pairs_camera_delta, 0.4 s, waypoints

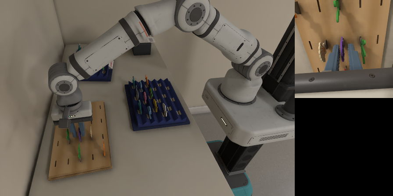R -234 118 648, -6 75 66, -97 11 -21, 15. Base. Camera 590, 6 -75 -65

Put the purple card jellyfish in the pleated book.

position x=+0 y=+0 z=+0 grip=-15 | base forward=+0 left=+0 turn_left=+0.0
